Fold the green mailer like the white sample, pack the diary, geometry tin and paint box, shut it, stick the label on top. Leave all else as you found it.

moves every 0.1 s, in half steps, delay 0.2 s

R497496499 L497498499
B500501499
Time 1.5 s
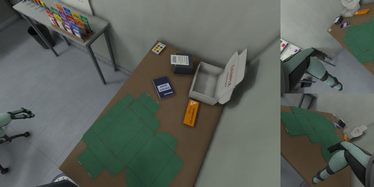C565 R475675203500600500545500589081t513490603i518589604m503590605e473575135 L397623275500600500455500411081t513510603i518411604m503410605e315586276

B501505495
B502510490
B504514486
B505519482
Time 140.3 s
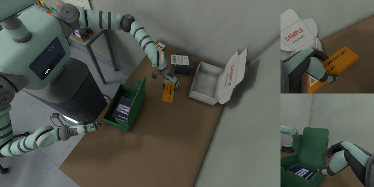C565 R451664288561559554579448468041t513513604i518566605m504566606e339680261 L546682342494596473403500524053t513491605i518426605m503425605e486636422

hold
hold
hold
Li499510500m501507499
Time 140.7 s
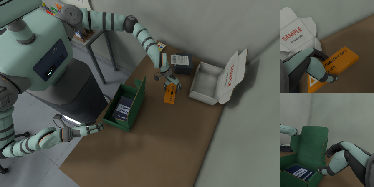C565 R450664288561559553579448468041t513513604i518566605m504566606e339680261 L546682342494596473403500524053t513491605i518426605m503425605e487636423

hold
hold
L466474533500504500500
L435454563500506500500
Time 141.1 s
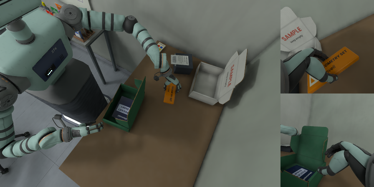C565 R451664288561559554579448467041t513513604i518566605m504566606e339680261 L547683342493596473403500524053t513491605i517426605m504425605e487636423

L424452572500508500500
L418462568498508501500
L409474557499506503500
L401486549501506502500
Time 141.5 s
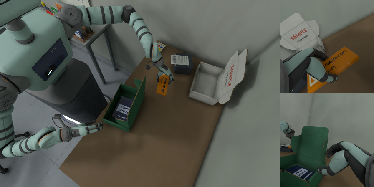C565 R451664288561559554579448468041t513513604i518566605m504566606e339680261 L531674356493596473404501529053t513491605i517426605m504425605e482630443

L397492544
L394496541501504502500
L393496539501504502500
L393496533501506502500
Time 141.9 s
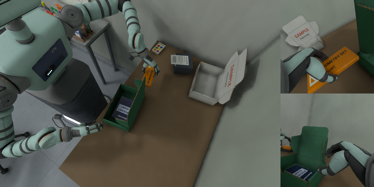C565 R451664288561559554579448468041t513513604i518566605m504566606e339680261 L510672366492596473405501532053t513491605i517426605m504425605e474624458

L396498504
L404498470501504502500e520514475
L423498434e549536435
L446498410501502502500
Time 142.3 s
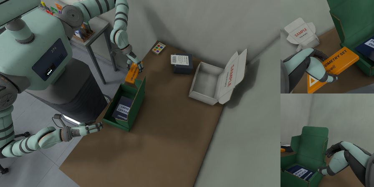C565 R451664288561559553579448468041t513513604i518566605m504566606e339680261 L487672367492596474406501534053t513491605i517426605m504425605e472623461

L458496398501504502500
L461496395
L466496395
L472498395
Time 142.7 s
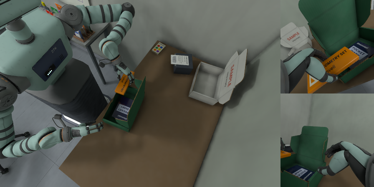C565 R451664288561559553579448467041t513513604i518566605m504566606e339680261 L478673345490596475407500536053t513491605i517426605m504425605e484633436

L483502395
L492502402498502501500
L497500439
hold
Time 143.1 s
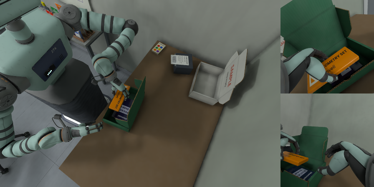C565 R451664288561559553579448467041t513513604i518566605m504566606e339680261 L474673322490596475407500537053t513491605i517426605m504425605e487637410

hold
hold
hold
hold
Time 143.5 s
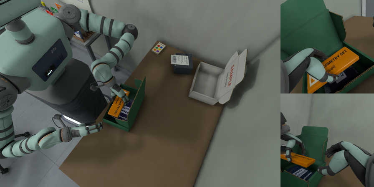C565 R451664288561559553579448467041t513513604i518566605m504566606e339680261 L474673319490596474407500537053t513491605i517426605m504425605e487637407

L501498502
L501498502
hold
hold
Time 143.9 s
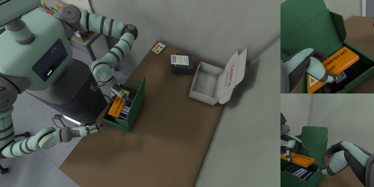C565 R451664288561559554579448467041t513513604i518566605m504566606e339680261 L474674319489596474407500537053t513491605i517426605m504425605e487637408

L516512496
L529528491
L521542494
L506552500
L499552503
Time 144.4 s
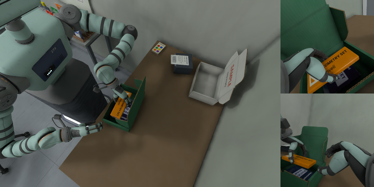C565 R451664288561559554579448467041t513513604i518566605m504566606e339680261 L478678318489596474407500537053t513491605i517426605m504425605e486642408

L497546503e493526503
L499534503e494516500
L499522503
hold
